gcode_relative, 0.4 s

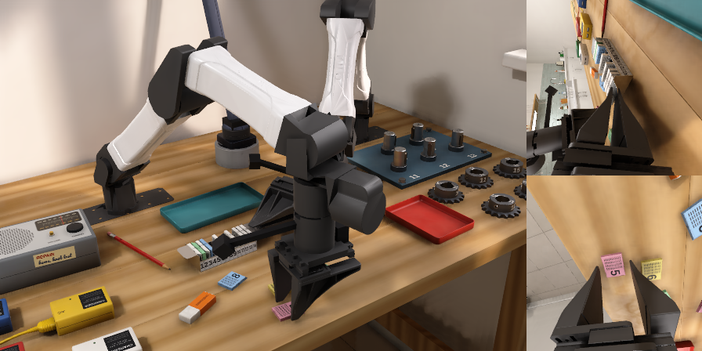R 508 -215 816, 0 0 -100, -99 11 0, 44. L 312 -146 832, 26 -88 -40, -9 39 -92, 6. Camera 1063 -596 1347, -76 48 -44, 54 84 -3

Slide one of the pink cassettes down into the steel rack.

T1 G91 G1 X-0.2 Y-0.6 Z-3.6 A-0.1 B-0.2 C-0.6 S24.5
T2 G91 G1 X0.0 Y0.0 Z0.0 A0.0 B0.0 C0.0 S2.7
